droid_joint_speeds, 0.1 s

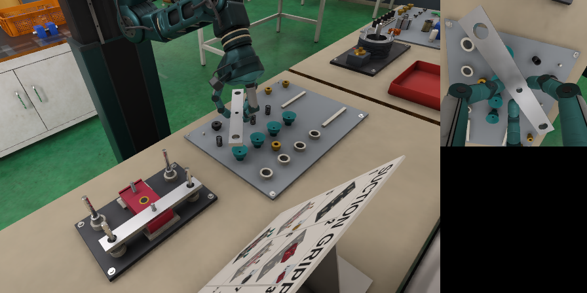R joints -16 -1 115 -20 -79 -150, 419 58 968, 0 1 -100, -96 28 0, 34, tips 0 -23 150, 26 15 152, -20 11 150. Torso joints 835. Base. Camera 818 -337 1350, -59 48 -66, 67 74 -6

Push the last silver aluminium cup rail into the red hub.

[0.72, -0.10, 0.21, 0.06, -0.08, -0.11, 0.87, 0.000, 0.000, 0.000, 0.000, 0.000, 0.000, 0.000, 0.000, 0.000, 0.000, 0.000, 0.000, 0.00]
